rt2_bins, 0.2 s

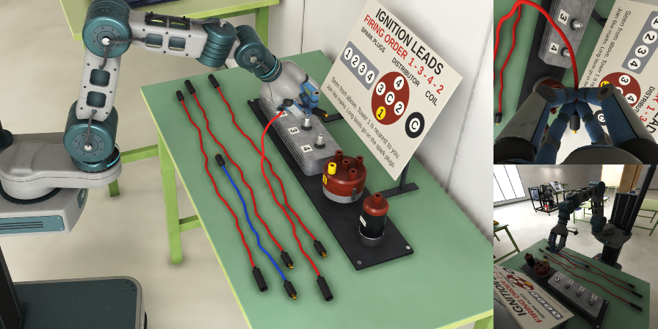R 723 59 245, 57 23 -79, 82 -17 55, 5, tips 0 -12 158, 14 0 158, 0 13 158, -12 0 158. Base. Camera 477 -1246 1204, 6 75 -65, 100 -8 0

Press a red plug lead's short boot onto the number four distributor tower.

0 142 114 131 165 124 95 255 128 128 128 128 128 128 128 128 128 128 128 128 128 128 128
